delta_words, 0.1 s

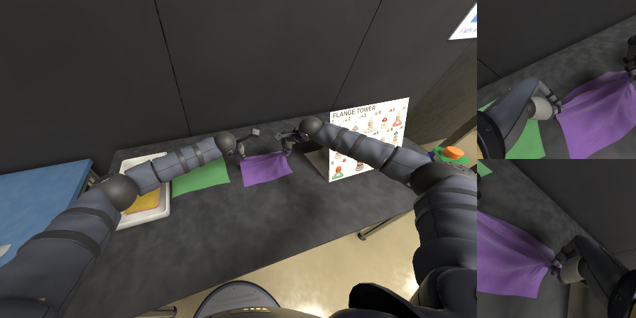R 216 500 535, 9 100 1, -20 1 98, 0, tips 15 39 123, 17 53 124, 7 45 63, -10 43 56, -22 41 51. L 23 503 501, 37 93 6, 18 -1 -98, 0, tips 15 -41 125, 17 -56 127, 6 -45 63, -10 -43 56, -22 -42 51. Base. Head -8 46. Camera 582, 0 72 70, 100 0 0

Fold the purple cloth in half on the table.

R left 1 up 19t502515494i502485493m500500500r500500500l500500500 L up 19 tipaway 0t503474489i505528487m500500501r500500500l501500500 B500500500
